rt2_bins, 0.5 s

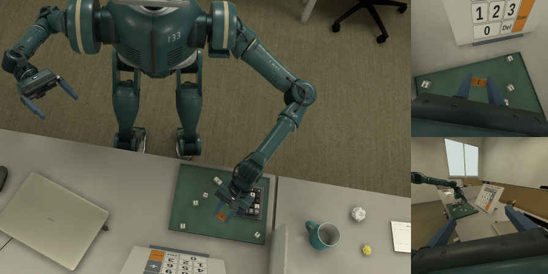R 284 -285 1016, 68 73 -7, 72 -65 25, 110. L 576 232 826, 44 -31 -84, -59 -81 -1, 33. Base. Camera 889 55 2117, -42 9 -90, 2 100 9

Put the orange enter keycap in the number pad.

0 128 128 128 128 128 128 0 113 141 128 128 129 204 190 128 128 128
